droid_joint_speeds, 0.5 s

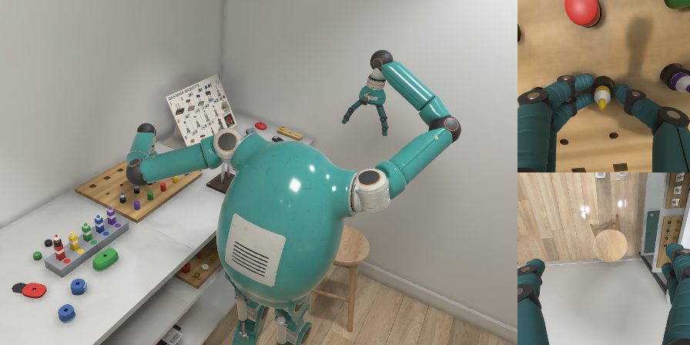R joints 116 51 -52 99 119 -115 -6, 361 -89 1233, 0 0 -100, 0 100 0, 126, tips 0 -75 146, 12 74 147, -12 74 147. L joints -38 50 50 96 -112 91 134, 62 680 815, 0 0 -100, -98 21 0, 21, tips 0 20 146, 12 -19 146, -12 -19 147. Torso joints 474. Base. Camera -1047 -434 1896, 74 39 -55, 52 -85 9

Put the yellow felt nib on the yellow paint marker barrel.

[0.00, 0.00, 0.00, 0.00, 0.00, 0.00, 0.00, 0.00, 0.000, 0.000, 0.000, 0.000, 0.000, 0.000, 0.000, 0.000, 0.000, -0.04, 0.02, 0.07, 0.05, 0.04, 0.05, 0.03, 0.99, 0.000, -0.013, -0.004, 0.000, 0.009, -0.003, 0.000, 0.011, -0.004, 0.000, 0.000, 0.000, 0.000]
